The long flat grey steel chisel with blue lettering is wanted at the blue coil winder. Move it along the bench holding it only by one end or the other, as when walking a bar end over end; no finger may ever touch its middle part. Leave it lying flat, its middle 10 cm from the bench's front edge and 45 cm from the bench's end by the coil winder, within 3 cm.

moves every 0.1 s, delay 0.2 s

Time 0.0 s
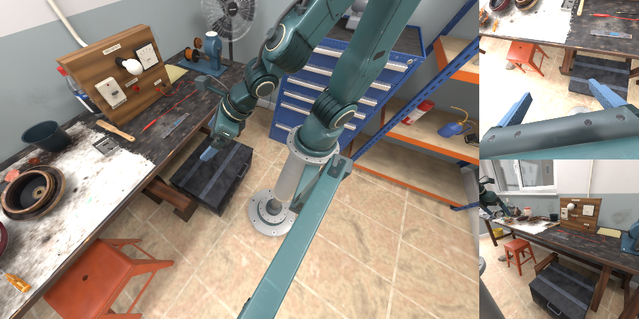C557 R475588324443582503506500600110

hold
R495502505500502500500
R487506512500506500500
R479510520500511500500
R473513526500514500500
R469516530499516500500
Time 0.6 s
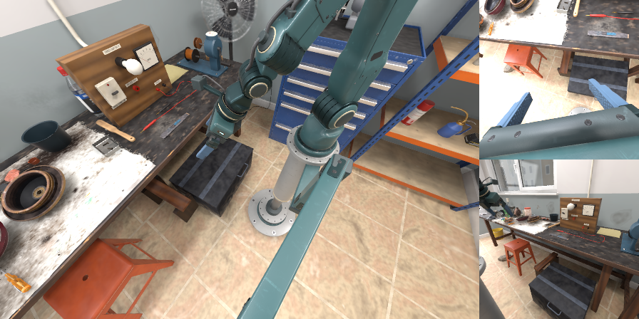C557 R472590328444582506512500599110

R466518532499518499500
R466518532500519499500
R467518532500519500500
R470519531500518500500
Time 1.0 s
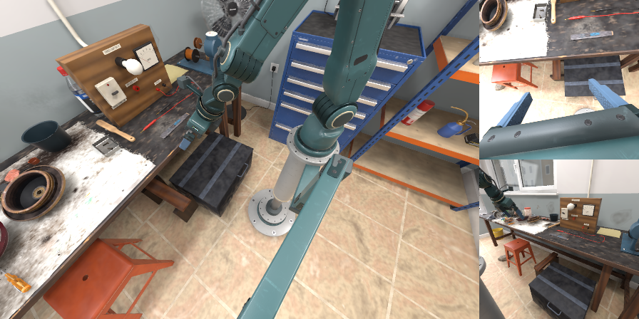C557 R458596341448583519536501593110

R471519530500518500500
R471519529500519500500
R472519527499519500500
R474519525499519500500
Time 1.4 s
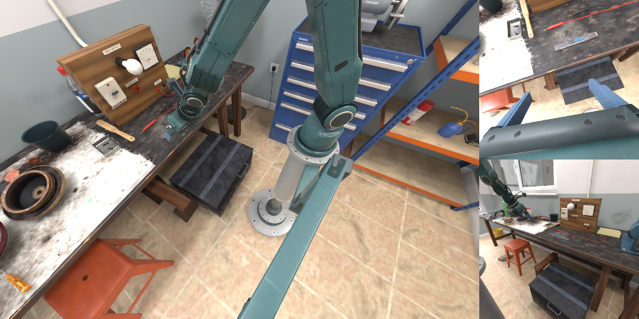C557 R445605354455583532560501580110

R475520525500519500500
R476520524500519500500
R478520523500518499500
R479520522500518499500
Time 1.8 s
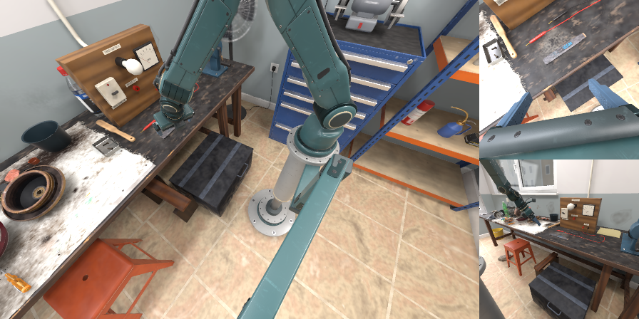C557 R434613364466584542580502560110

R481520520500519500500
R482520519500519500500
R483520517499518500500
R483521517499518500500
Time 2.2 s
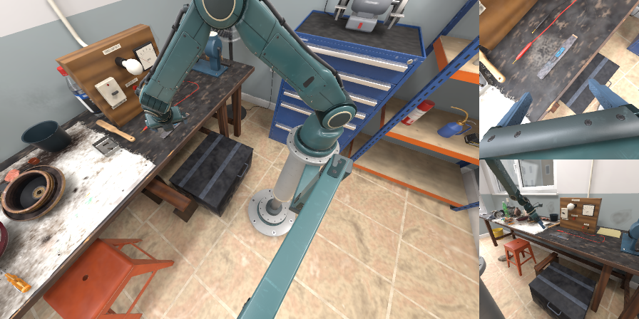C557 R426622374480585549593501536110

R484521516500519500500
R486522515500519500500
R487521513500519500500
R489520512500518499500
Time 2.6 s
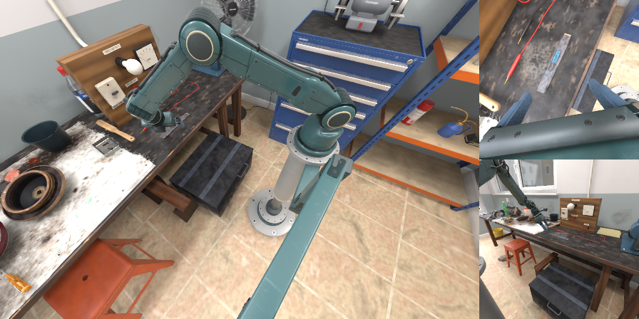C557 R419630381495585552600501509110

R490519510500516499500
R492517508500513500500
R493515507500509501500
R495511505500505500500
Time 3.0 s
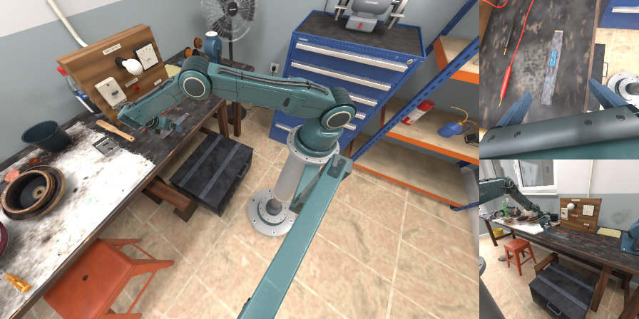C557 R414639385509585551599499484110

R497506503
R498503501500500500500
hold
R500500500
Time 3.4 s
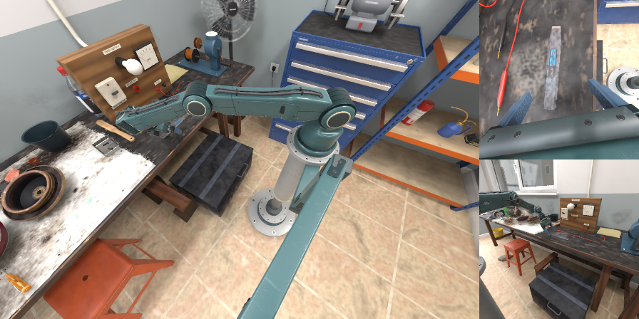C557 R413643387512586550597499477110

hold
hold
hold
R501508498500502500500
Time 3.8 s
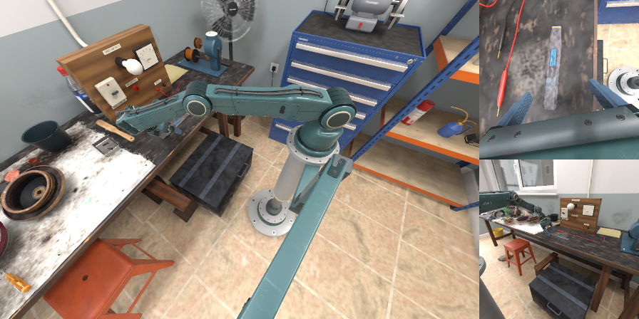C557 R413643387512586550597500477110

R502515497500503500500
R501516498
R500510500
R500505500
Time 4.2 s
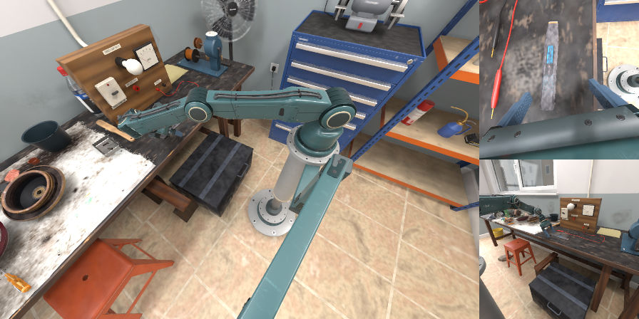C557 R413647386513586550597500475110

hold
hold
R500501497500500500460
R501500494500500500460
R501500493500500500460
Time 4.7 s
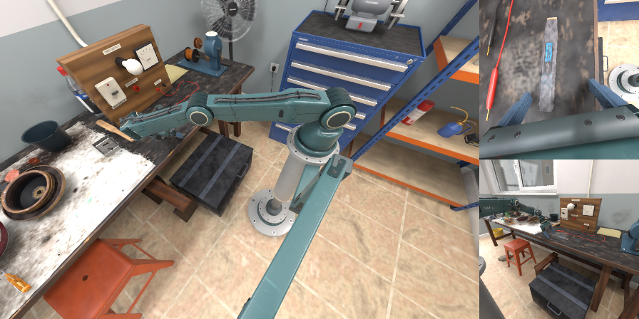C557 R413649386513586550597500475110

R500499494
R500500496
hold
R500500500500500500460
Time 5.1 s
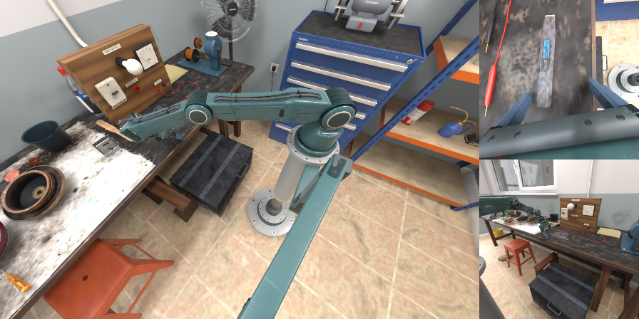C557 R413649384513585550597500475110

R500501500500500500460
R500501500500500500460
R500500500500500500460
R500500500500500500460
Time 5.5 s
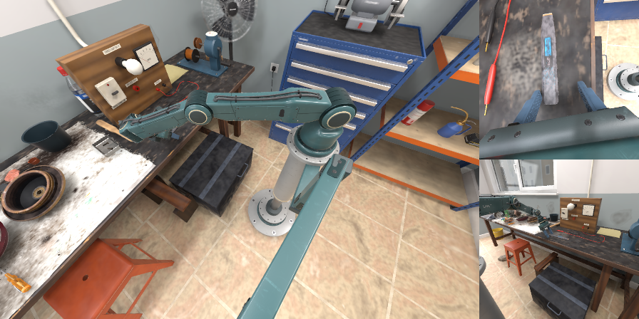C557 R413649383513585550597500475070

R500500500500500500460
R500500500500500500490
R500500500500500500490
R500500500500500500490
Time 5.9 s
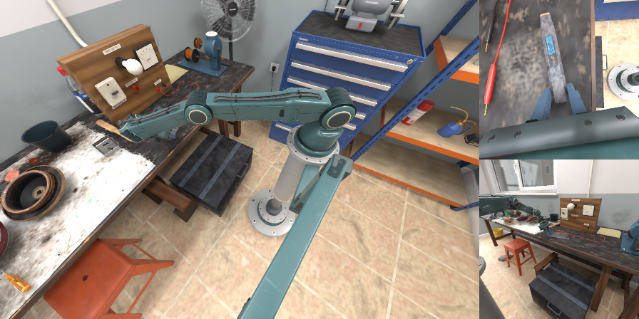C557 R413649383513585550597500475031

hold
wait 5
R501495502
R502489504
R505486512500501500500
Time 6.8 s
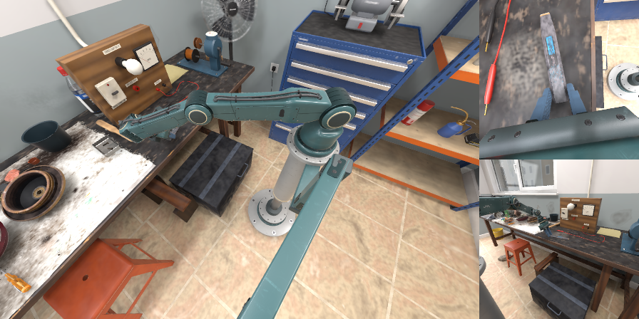C557 R413649383513585550597500475031

R508489519500502500500
R513493530500504500500
R516496538501504500500
R520498544501505500500
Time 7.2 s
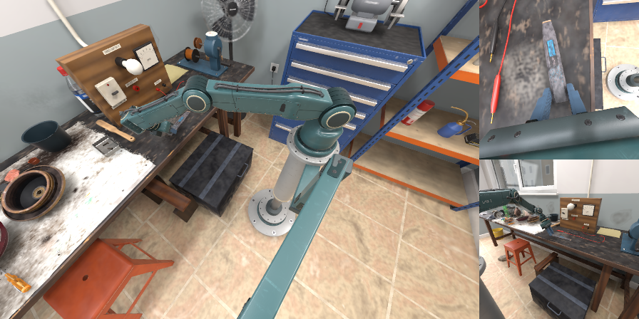C557 R416645389514586549596500473031

R521498547501505500500
R521498548500505500500
R521499548500505500500
R521499548501505500500
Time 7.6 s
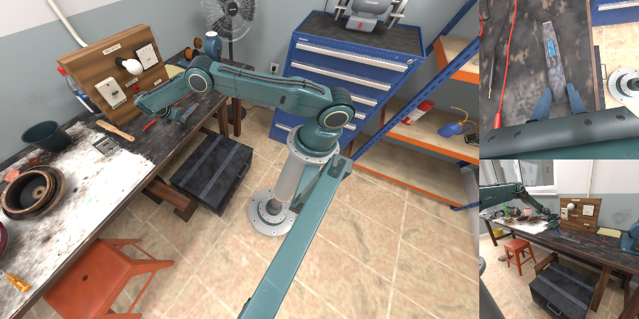C557 R424644408517586548594500467031

R520499548501505499500
R520499548500505499500
R520499547500505500500
R519499542501504500500
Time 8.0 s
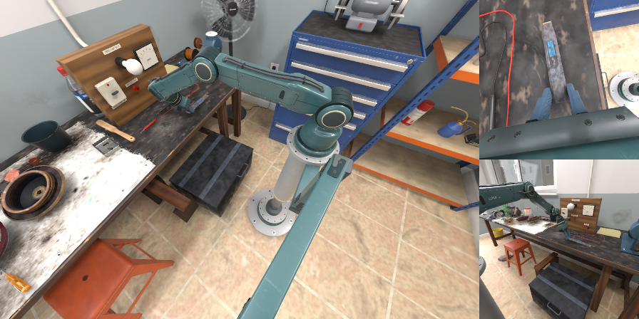C557 R432644429521586547592500460031

R515499536501503500500
R511499526
R507499517
R503499509
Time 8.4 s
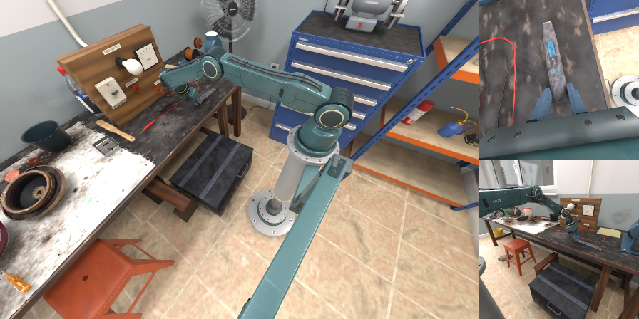C557 R439644446523586546589500455031

hold
hold
R500499499
hold
hold
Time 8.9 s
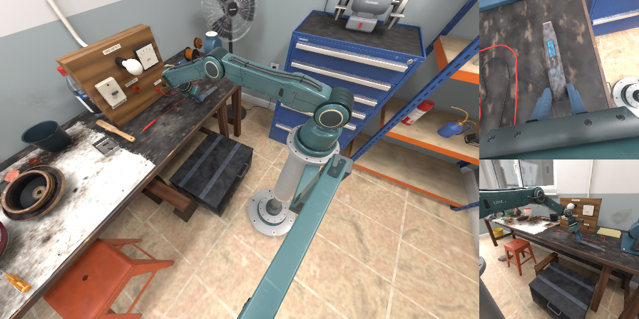C557 R441644449523586546589500455031

R500505499
R500511499
R500513500
R500509500
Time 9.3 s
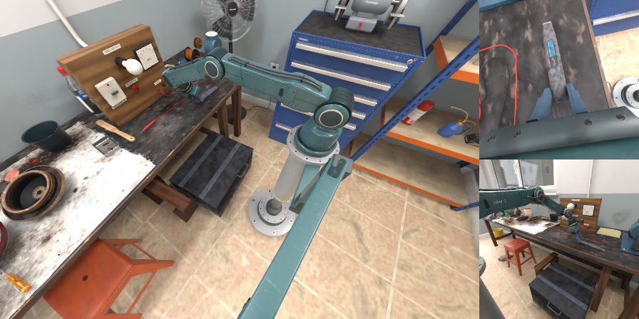C557 R441645449523586546589500455031

R500504500
hold
hold
R500502500499500500529
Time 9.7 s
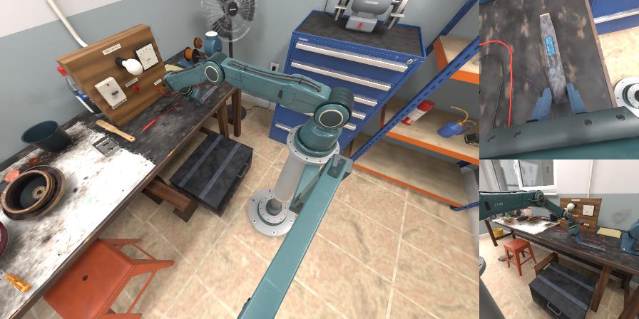C557 R441649449523586546589500455031

hold
hold
hold
hold
hold
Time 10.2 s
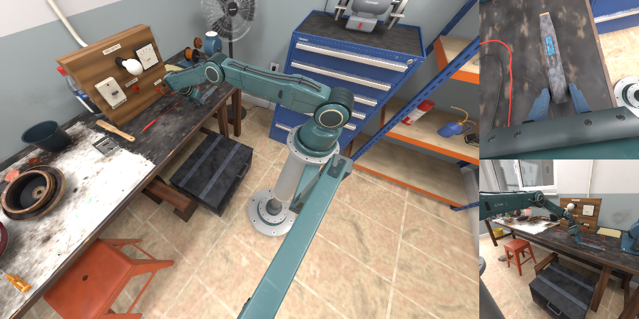C557 R441649449523586546589500455050

R500495500
R500487499
R500478497
R500469495
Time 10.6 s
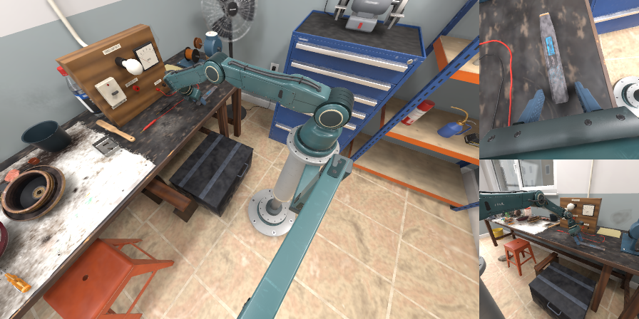C557 R441648449523586546589500455060

R502463493
R504459490
R505461488
R505467487
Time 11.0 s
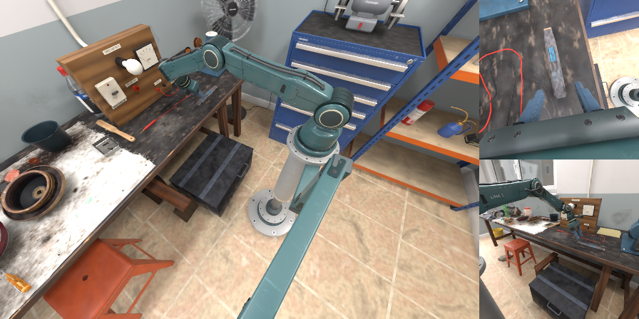C557 R441634446523586546589500455060

R504476489
R503484492
R502491495
hold
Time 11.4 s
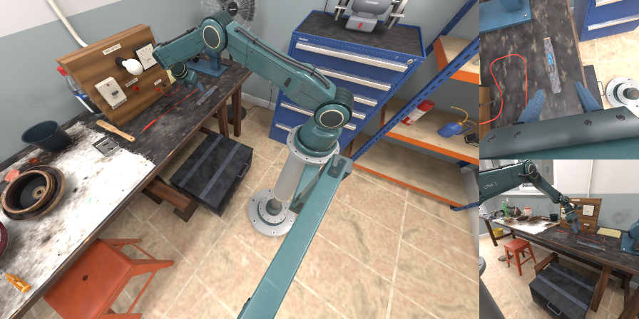C557 R443622442523586546589500455060

R501500500
hold
hold
hold
hold
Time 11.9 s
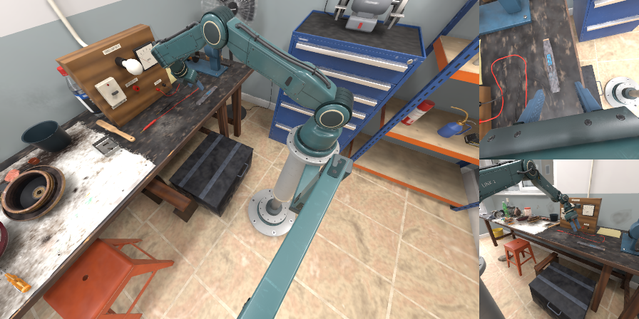C557 R444620441523586546589500455060

hold
hold
hold
hold
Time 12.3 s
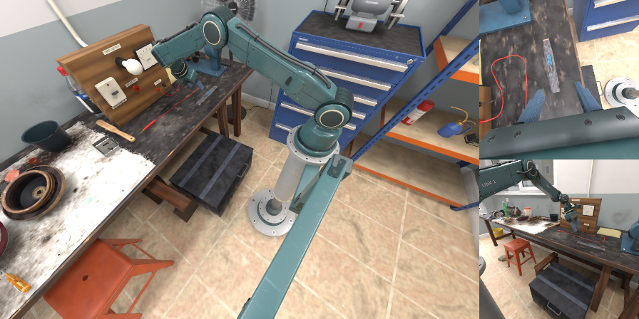C557 R444620441523586546589500455060

hold
hold
hold
hold
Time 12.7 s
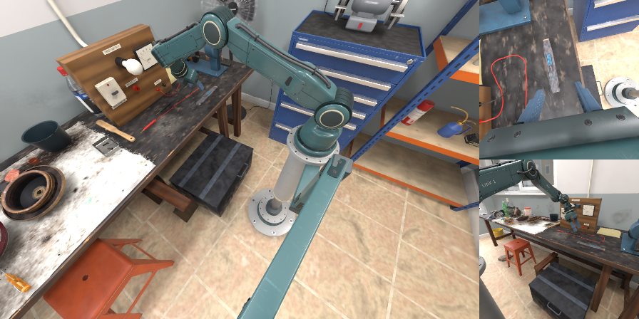C557 R444620441523586546589500455060

done
